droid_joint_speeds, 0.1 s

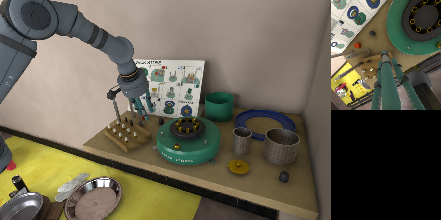R joints 5 11 36 92 7 40 -42, 707 -100 139, 35 7 -93, 6 -100 -6, 35. Torso joints 742. Base. Camera 123 -539 523, 76 45 -46, 46 -88 -11

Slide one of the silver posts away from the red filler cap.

[-0.35, 0.06, 0.22, -0.48, -0.51, 0.41, 1.20, 0.73, 0.000, 0.000, 0.000, 0.00]
